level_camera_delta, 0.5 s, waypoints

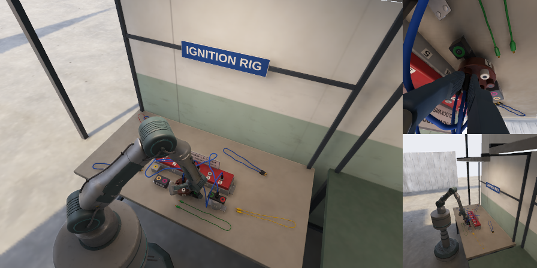R -56 1087 656, -20 87 44, -94 -4 -34, 12. Base. Camera 1179, 1 71 70, 100 -2 0

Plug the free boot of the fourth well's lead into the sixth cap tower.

R500517499487500495488 B500500500
